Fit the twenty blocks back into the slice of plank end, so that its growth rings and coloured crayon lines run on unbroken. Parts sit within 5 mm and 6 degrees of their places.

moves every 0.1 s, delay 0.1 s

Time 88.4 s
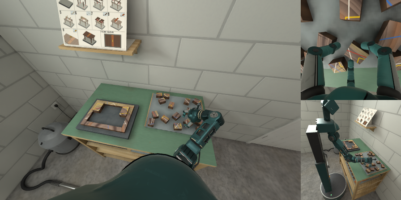C549 R572670347486597521554526420061t500461653i533519653m467519652e542633278

hold
Ri493496500m506496500
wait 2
Rm503498500
Ri495497499m505497500
Ri494496498m507496499
Ri492495497m508495498
Ri491495496m510494497
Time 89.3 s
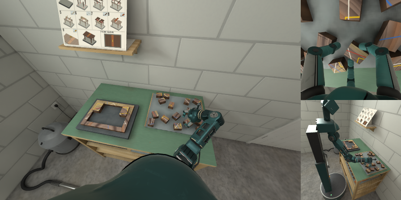C549 R572670347486597521554526420053t500461653i529516653m472516653e542633278

Rm510494496
Ri490494496
hold
hold
R499493500
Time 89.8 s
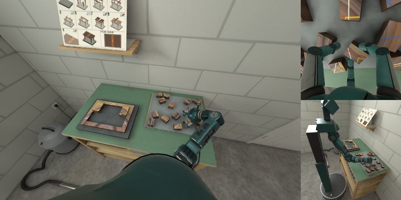C549 R572670347486597521554526420052t500461653i528516652m472516653e542633278

R499485500
R499476500
R498472501500499500500
R492472506500497501500
R484476511500494501500
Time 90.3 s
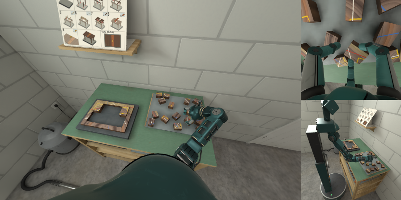C549 R571659348485597521555526421052t500461653i528516652m472516653e544631280

R470478518499490501500
R459478523499487502500
R448480526498485503500
R441483527498484503500
R436488525497483502500
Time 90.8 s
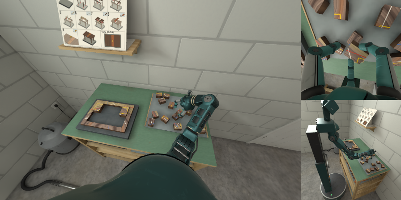C549 R549648359478596515570526434052t500461653i528516652m472516653e539626291

R435492522497484502500
R433496519496485502500
R433498517497486502500
R432500515497488502500
R432501514498489502500
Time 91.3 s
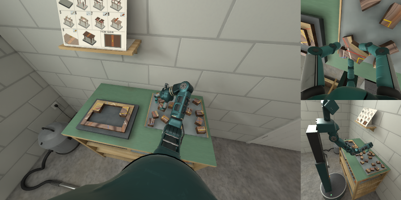C549 R515646369473596502585525453052t500461653i528516652m472516653e525623303

R431502512498489501500
R431503510499490501500
R431503509500491500500
R431503508502493500500
R430503506503493500500
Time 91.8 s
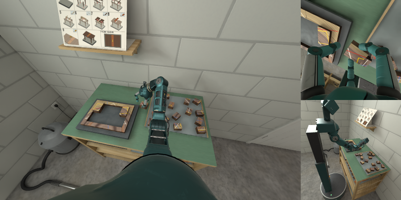C549 R476648374473596496592525469052t500461653i528516652m472516653e508620309

R431503505503494500500
R430502504504494500500
R432502503505495500500
R438502501506496500500
R448502500506497500500
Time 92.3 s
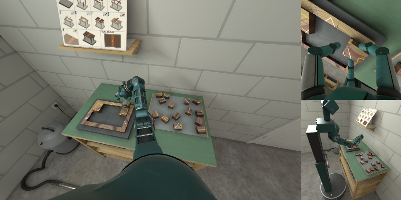C549 R442650376474597501594526479052t500461653i528516652m472516653e490617310

R462503499505498500500
R475506499504499500500
R488508500
R497508500
R500505500
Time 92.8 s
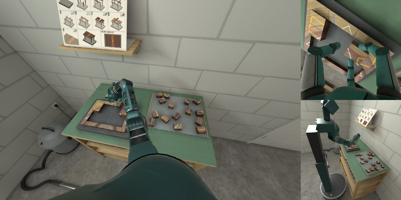C549 R433653376474597505595526482052t500461653i528516652m472516653e484617309

hold
hold
hold
R501499500
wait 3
R500502499
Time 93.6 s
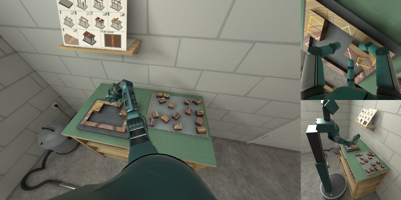C549 R433653376474596505595526482052t500461653i528516652m472516653e484617308

R501505499500499499500
R501510499
R500514500
R500518500
R500518500
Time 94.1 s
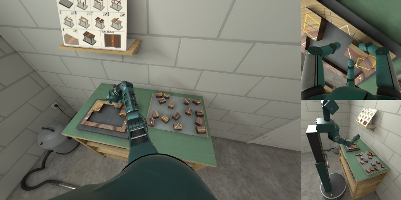C549 R433658376475597504595525482052t500461653i528516652m472516653e484618308

R501514500
R502508501
R503503502
R503502502
hold
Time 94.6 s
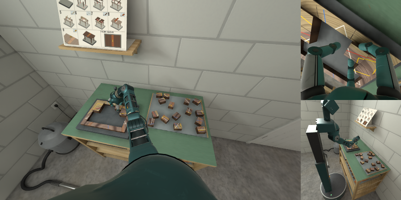C549 R434663376475597504595526482052t500461653i528516652m472516653e485618308

R501500501500500500500
hold
hold
R501500501i510506500m490506500
Ri509505500m491505500
Ri509505500m491505500
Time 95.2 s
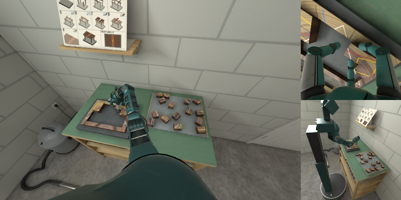C549 R434663376475597504595526482057t500461653i530518652m469518653e485618308

Ri507504500m493504500
Ri502501500m498501500
hold
Rm502499500
hold
hold
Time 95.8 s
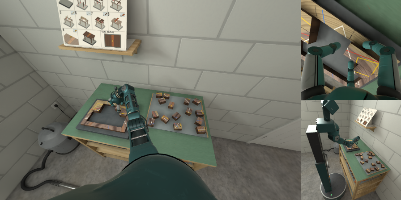C549 R434663376475597504595526482067t500461653i538522652m463522653e485618308

R500493500i496498500m504498500
R501486500t500505499i494497499m506496498
R504480501500502500500t500501500i499499500m502499500
R511480501500505501500t500499500i499499500m501500500
R523487502500509502500i500500501
R536495504501514503500
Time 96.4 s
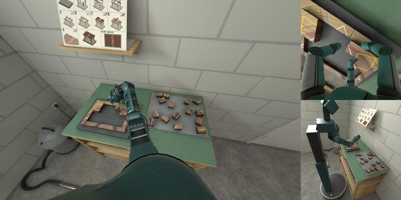C549 R439655377474596506593527476061t500462652i534520652m466520652e487620307

R551500504502520504500
R561500503504525506500
R567499499506528506500
R568497496507530507500
R568496493508530507500
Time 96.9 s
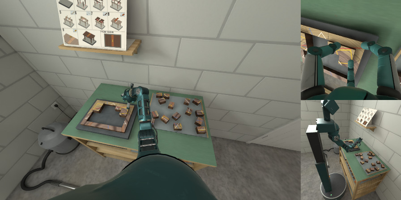C549 R469654378471592526572539442061t500461652i534519653m466520652e501635292

R567496490508530507500
R567499486508530505500
R564503482507529505500
R554507480505525503500
R543511480503520502500
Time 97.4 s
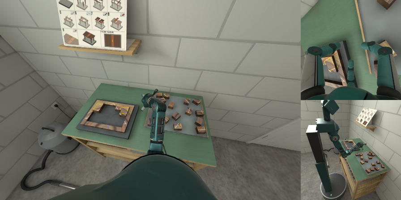C549 R501654371481584550532554422061t500461652i534519653m466520652e508645271

R530515485501514501500
R519517490500509500500
R508515495
R503512498
R500507500
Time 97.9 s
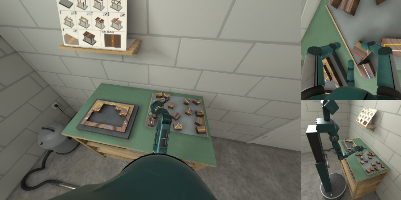C549 R511660366487584553520555419061t500461652i534519653m466519652e508648262

hold
R500500500500500500500
R500500500
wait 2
R500506501
R501513501
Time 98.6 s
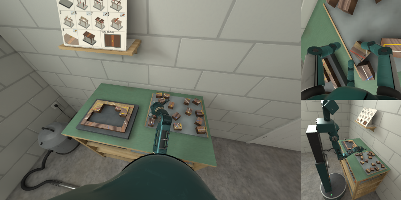C549 R511662366488584553520555419061t500461652i534519653m466519652e508648261

R500516500
R500514500
R500510500
R500506500
hold
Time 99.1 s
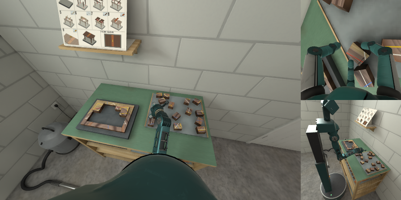C549 R511668366488584553520555419061t500461652i534519653m466520652e508648260

hold
hold
Ri493496500m507496500
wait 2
Rm503498500
Ri495497499m505497499
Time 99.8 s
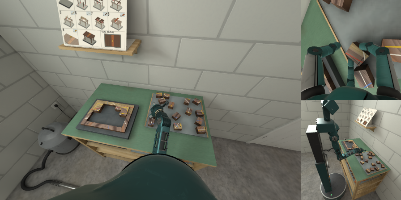C549 R511669366487584553520555419053t500461652i529517653m472516653e508648260

Ri493496498m507496499
Ri492495497m508495498
Ri490495497m509495498
Ri489494496m510494497
Ri489493496m511494496
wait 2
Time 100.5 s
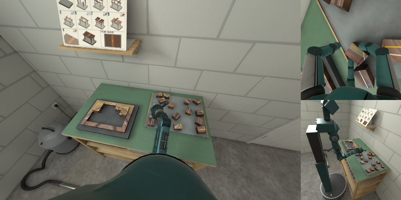C549 R511669366487584553520555419052t500461652i528516653m472516653e508648260

R500493500
R500485500
R500477500
R499474500
R494473504501497501500
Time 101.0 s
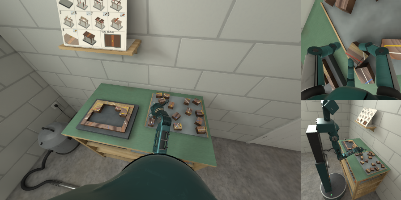C549 R511661366487584553520555419052t500461652i528516653m472516653e508648262

R487474509502494501500
R476475514503490501500
R466475518503486501500
R454479520502481501500
R445483520501477501500
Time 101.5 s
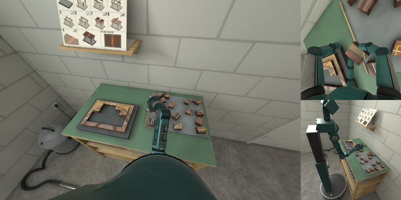C549 R499649373478581554532558425052t500461652i528516653m472516653e508644274

R439489518499475500500
R436495514498474499500
R435500510497473499500
R434503507497474499500
R434505504498475499500
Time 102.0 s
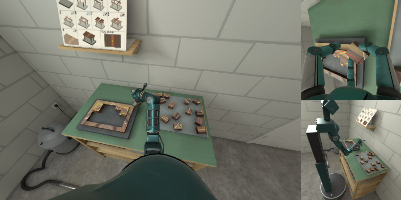C549 R463646380457584534565555447052t500461652i528516653m472516653e502635291

R434506502498476500500
R434505500499477500500
R436503498500479500500
R443503496501482500500
R452503496502486501500
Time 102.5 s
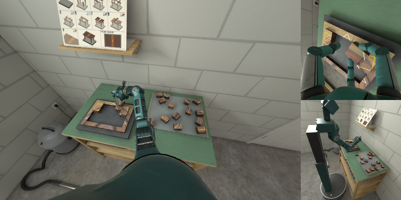C549 R431648379448585514581553475052t500461652i528516653m472516653e490624304

R466505497502490501500
R479507498501494500500
R490508499
R497507499
R500504500
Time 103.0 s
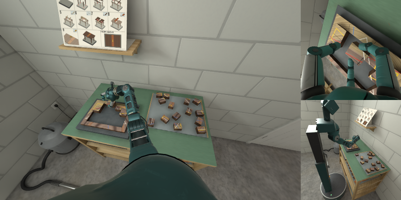C549 R420652378447584510583554484052t500461652i528516653m472516653e485619307

hold
hold
hold
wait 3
R500502499501500501500
R500505499
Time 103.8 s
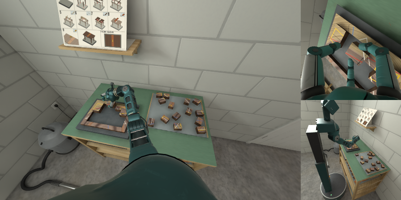C549 R420652378447584511582554484052t500461652i528516653m472516653e485620306

R501511500
R501515500
R500518500
R500517500
R501513501
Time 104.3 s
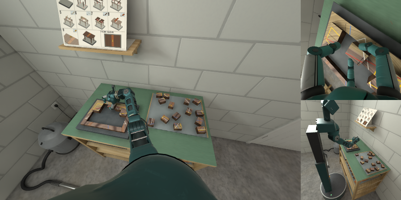C549 R420660378446584511582555484052t500461652i528516653m472516653e485620306

R502508501
R502504502
R502502502
R502500501
Ri498499500m502499499
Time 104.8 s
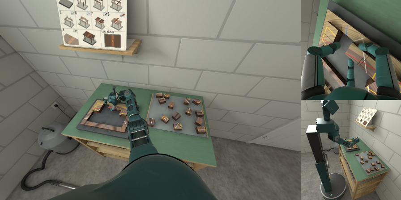C549 R421662379446584511582555484052t500461652i528516653m472516653e486620307

R501500501
Ri497498499m504498498
Ri506503500m495503499
Ri509505499m491505499
Ri509505500m490506500
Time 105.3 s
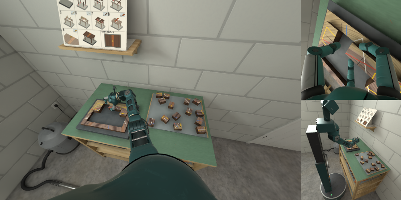C549 R421662379446584511582555484062t500461652i534520653m466520652e486620307

hold
Ri502501500m498501500
Rm501499500
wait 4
R500493500t500493500i503501500m498501500
R501486500
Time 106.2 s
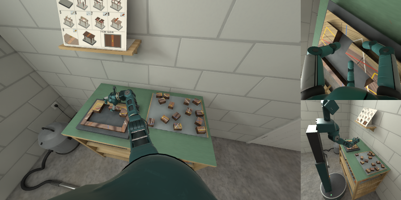C549 R421662379446584511582555484067t500461652i537521653m463522652e485620307

R505480502
R510480504499502499500
R522485510498505499500
R534494514497508498500
R549499519496511498500
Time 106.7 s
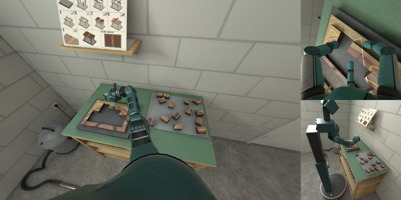C549 R430654383448585512582553478074t500454652i539523653m461523652e489620308

R558501522496514498500
R564501524497516498500
R565500523498517497500
R566499522498517497500
R566498520499518497500
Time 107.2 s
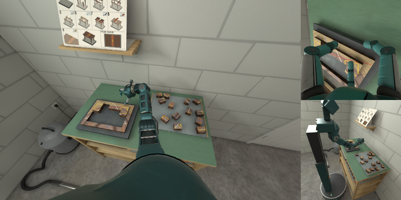C549 R458654393455587520575549456074t500454652i540523653m461523652e502621308

R566498519499518498500
R567499517500519498500
R568499516501519498500
R568500513501520498500
R568501510501520498500
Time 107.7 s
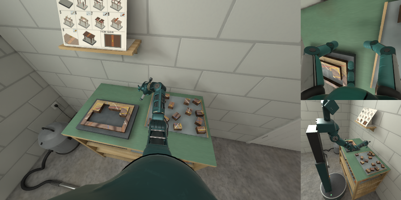C549 R493653402466588532558546433074t500454652i540523653m461523652e514621307

R566504507501520497500
R559506504501518497500
R550509501500516498500
R535512499500512499500
R522515499500507499500
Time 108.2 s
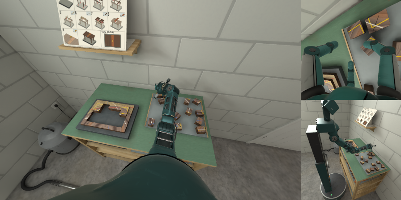C549 R524657405481589542535546418074t500454652i540523653m461523652e522623304

R510514500500503499500
R503511500
R500506500
hold
hold
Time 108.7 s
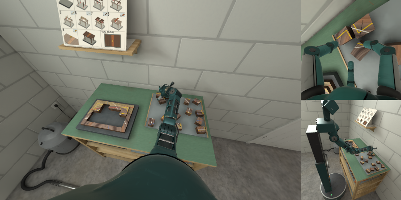C549 R527662405483589542533545417074t500454652i540523653m461523652e523623303

hold
hold
R500507500500501500500
R500513500
R500517499
R500514500501500500500
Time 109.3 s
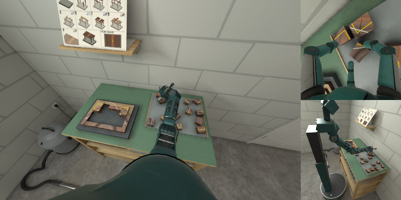C549 R527666405484589542532545417074t500454652i540523653m461523652e523624303

R500510499
R500505500
R500502500
hold
hold
Ri494497500m506497500
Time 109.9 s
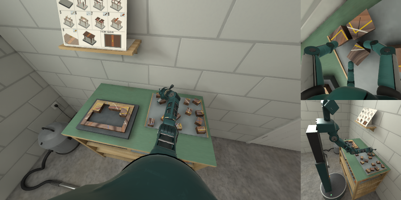C549 R527668405484589543532546417074t500454652i540523653m461523652e522624302

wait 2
Ri497498500
Ri496498499m503498500
Ri494497499m504497500
Ri493496498m506497499
Ri492495498m507496499
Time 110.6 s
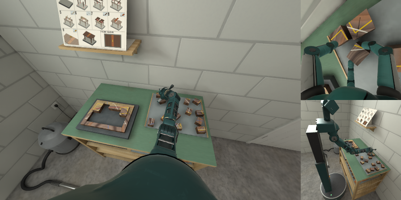C549 R527668405484589543532546417067t500454652i535520653m465520653e522624302

Ri491495498m508496499
Ri491495498m509495498
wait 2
R500493500
R500484500
R499476500
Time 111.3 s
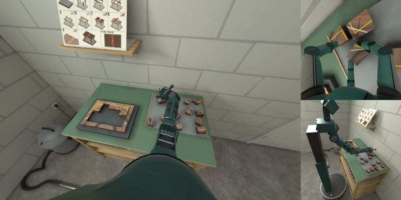C549 R527666405484589543532546417066t500454652i534520652m466520653e522624302

R498472500500499498500
R495473502501494494500
R491477504503489488500
R485480506505482479500
R479480507507477472500
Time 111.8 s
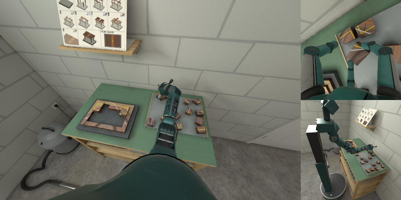C549 R525655406490589544546543423066t500454652i534520652m466520653e520623305

R474481507508471467500
R472484506508468464500
R472487505507467463500
R471489503507466463500
R471492501506466463500
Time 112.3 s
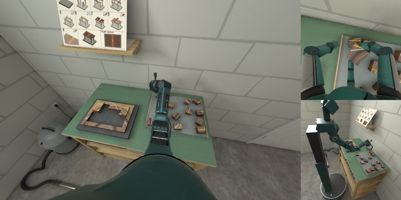C549 R512646409516580558594506465066t500454652i534520652m466520653e511621308

R470495500506465463500
R469497499505464464500
R469499498505464464500
R468500496505464465500
R468502495504463465500
